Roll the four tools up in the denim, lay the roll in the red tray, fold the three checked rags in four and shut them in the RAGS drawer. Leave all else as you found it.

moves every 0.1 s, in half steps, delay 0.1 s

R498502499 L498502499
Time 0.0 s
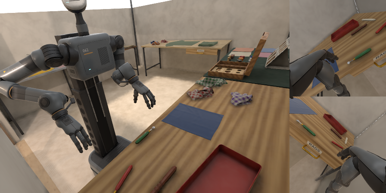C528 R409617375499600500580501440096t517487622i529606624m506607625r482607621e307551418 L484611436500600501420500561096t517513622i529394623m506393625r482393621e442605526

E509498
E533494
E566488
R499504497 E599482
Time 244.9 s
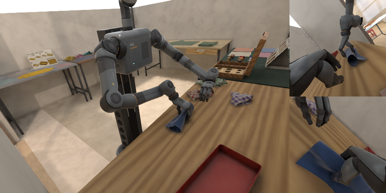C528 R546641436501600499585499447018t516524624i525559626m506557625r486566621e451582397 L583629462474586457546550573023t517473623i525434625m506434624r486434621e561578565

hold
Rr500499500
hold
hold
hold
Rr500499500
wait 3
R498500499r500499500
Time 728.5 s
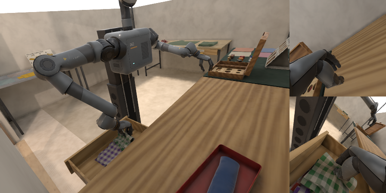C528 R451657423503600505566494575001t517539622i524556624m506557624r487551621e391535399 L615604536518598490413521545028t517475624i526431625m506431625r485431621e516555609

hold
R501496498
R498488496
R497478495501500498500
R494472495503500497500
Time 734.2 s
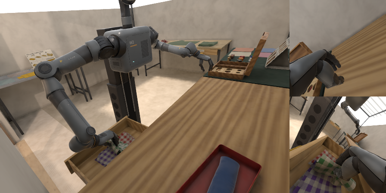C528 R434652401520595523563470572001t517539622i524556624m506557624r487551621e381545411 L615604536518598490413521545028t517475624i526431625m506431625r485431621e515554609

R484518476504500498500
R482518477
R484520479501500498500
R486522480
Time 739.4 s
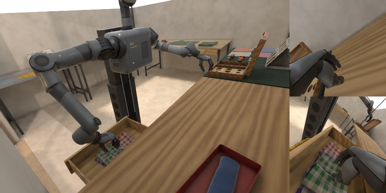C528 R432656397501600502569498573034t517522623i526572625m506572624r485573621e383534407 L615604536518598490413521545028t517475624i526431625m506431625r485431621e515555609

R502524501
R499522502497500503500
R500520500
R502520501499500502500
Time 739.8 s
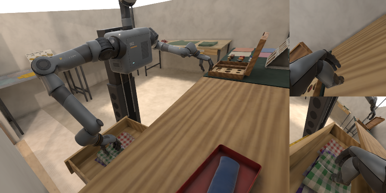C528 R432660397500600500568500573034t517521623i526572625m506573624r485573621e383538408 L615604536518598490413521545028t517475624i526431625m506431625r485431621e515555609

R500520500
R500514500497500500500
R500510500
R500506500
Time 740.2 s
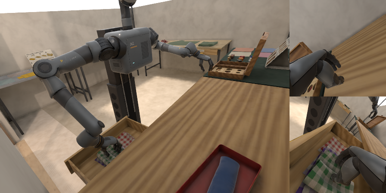C528 R432664397499600499568502573034t517521623i526572625m506573624r485573621e383541408 L615604536518598490413521545028t517475624i526431625m506431625r485431621e515555609

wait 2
R500504500t500502500i500498500m500498500r500497500
R498506499t500504500i500495500m500496500r500495500
R498508499m500496500
R498508499501500498500t500504500i500495500m500496500r500495500
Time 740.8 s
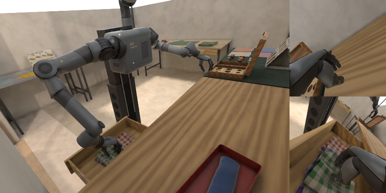C528 R432664397499600499568502573031t517523623i526570625m506571624r485570621e383542408 L615604536518598490413521545028t517475624i526431625m506431625r485431621e515555609

R497506497t500503500i500496500m500496500r500496500
R497502495501500498500t500503500m500496500
R497502495t500499500i500499500m500501500r500496500
R497502495503500500500t500504499i500497499m500499500r500495500
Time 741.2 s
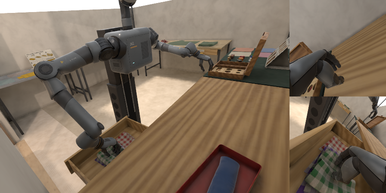C528 R431665397500600499568501573022t517527623i525565625m506566624r486565621e383543409 L615604536518598490413521545028t517475624i526431625m506431625r485431621e515555609

R497502495t500508498i500495498m500498499
R497502495501500498500i500495499
R494502495503500497500
R493500496503500497500m500499500r500499500
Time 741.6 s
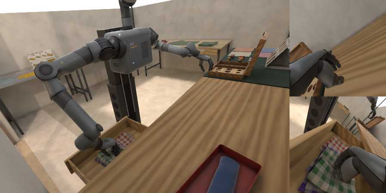C528 R430665395500600501568499573011t517534622i525560623m506564624r486560621e383544409 L615604536518598490413521545028t517475624i526431625m506431625r485431621e515555609

Rt500502500i500499500m500499500e501500498
R497502497501500498500t499494502i500505501m500501501r500505500
Rm500501501
hold
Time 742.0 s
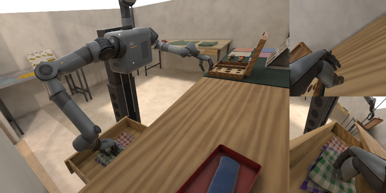C528 R429665395502600502568497573010t517535622i525560624m506563624r486560621e383544409 L615604536518598490413521545028t517475624i526431625m506431625r485431621e515555609

Rt500497501r500501500
Rt500498501
R500500500t500495500i500503500m500503500r500503500
R502496501t500490500i501507500m500507500r499507500
R503490503499500502500t501490500
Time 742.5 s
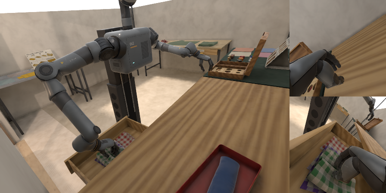C528 R429664395502600503568497573019t517529624i525565624m506565624r486565621e382544409 L615604536518598490413521545028t517475624i526431625m506431625r485431621e515555609

R503488503497500503500t500495500
R500488503496500505500t500501500
R498498499496500505500t500502500
R497508495497500503500
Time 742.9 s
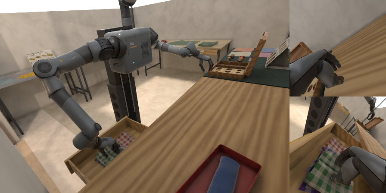C528 R430662395501600501568499573034t517521624i526571624m506571624r485571621e382540408 L615604536518598490413521545028t517475624i526431625m506431625r485431621e515555609

R497516495
R500518497
R500518500501500498500
R500514500
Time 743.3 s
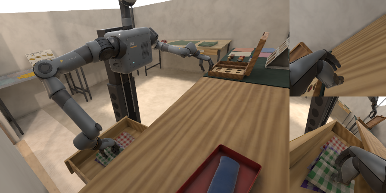C528 R429664394499600500568501573032t517522624i526571624m506571624r485571621e383542408 L615604536518598490413521545028t517475624i526431625m506431625r485431621e515555609

R500510500501500498500
hold
hold
R500502500
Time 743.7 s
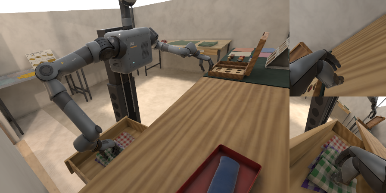C528 R429666394500600500568500573032t517522624i526571624m506571624r485571621e383545409 L615604536518598490413521545028t517475624i526431625m506431625r485431621e515555609

Rt500503500i500498500m500497500r500497500
R498502499t500505500i500496500m500495500r500495500
hold
R497502497501500498500t500504500i500496500m500495500r500495500
R495502496503500497500t500504500i500496500m500496500
R495500496t500501500i500499500m500500501r500497500
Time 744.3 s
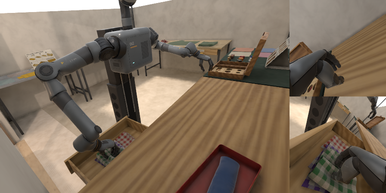C528 R429666394500600501569499573023t517527624i525567624m506566624r486566621e383545409 L615604536518598490413521545028t517475624i526431625m506431625r485431621e515555609

R498500496501500498500t500503499i500499500m500499500r500495500
R498502496501500498500t500507498i500496499m500497499r500495500e503502497
R497502497503500497500t500508498e503504497
R495502496
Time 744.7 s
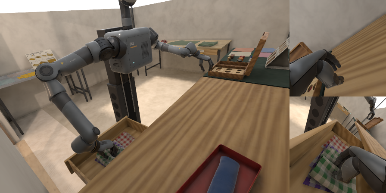C528 R428665393502600502569497573016t517532623i525564624m506563625r486561621e383545409 L615604536518598490413521545028t517475624i526431625m506431625r485431621e515555609

R495502496503500500500i500498500r500499500
R497502497t500502500i500498500m500499500r500499500
R498502499501500498500
Rt500501500m500498500r500498500
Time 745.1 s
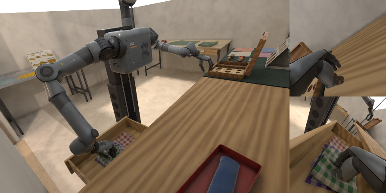C528 R427665392503600504568495573007t517537622i525560624m506561624r486559621e383546409 L615604536518598490413521545028t517475624i526431625m506431625r485431621e515555609

Rt500499500
Rt500498501i500501501r500498500
Rt500498501m500499500
Rt500498501
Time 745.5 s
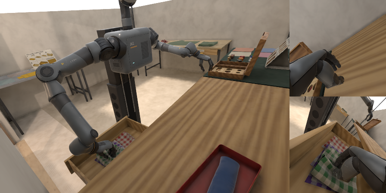C528 R427665392503600504568495573008t517536622i525560624m506560624r487557621e383546410 L615604536518598490413521545028t517475624i526431625m506431625r485431621e515555609

Rr500499500
hold
Rt500505499i500497499m500498500r500499500
Rt501511497i499494498m500496499
Rt502517494i499490497m500494498r500499500
Rt502516494
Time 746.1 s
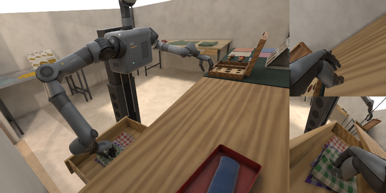C528 R427665392503600504568495573004t517538622i524557623m506560625r487555621e383546410 L615604536518598490413521545028t517475624i526431625m506431625r485431621e515555609

R498502499m500495498r500498500
Ri499492498
Ri499492497
R500504500m500496499r500499500
Rt502513496
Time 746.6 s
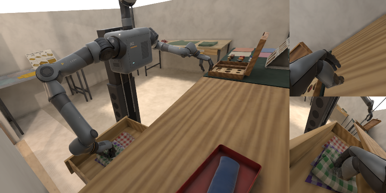C528 R427665392503600504568495573000t517542621i524557624m506555623r487554621e383546410 L615604536518598490413521545028t517475624i526431625m506431625r485431621e515555609

hold
R498504499t502513495i499491497r500499500
Ri499490497m500495498r500498500
hold
Ri499489496
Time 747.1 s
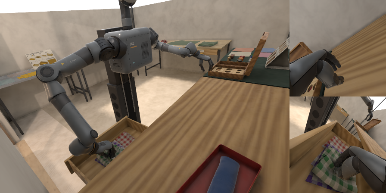C528 R427666392503600504568495573000t517542622i524557624m506555624r487552621e383547410 L615604536518598490413521545028t517475624i526431625m506431625r485431621e515555609

Rt502513495
hold
Rm500495498
R498500499
R498496499
R498492496
R498488496t502514494
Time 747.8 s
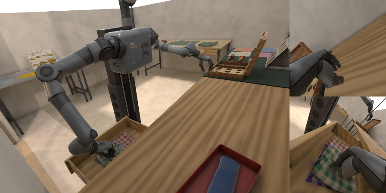C528 R427665392503600504568495573000t517542622i524557624m506555624r487552621e383546410 L615604536518598490413521545028t517475624i526431625m506431625r485431621e515555609

R497484497
R496484499
R497486495
R497490497
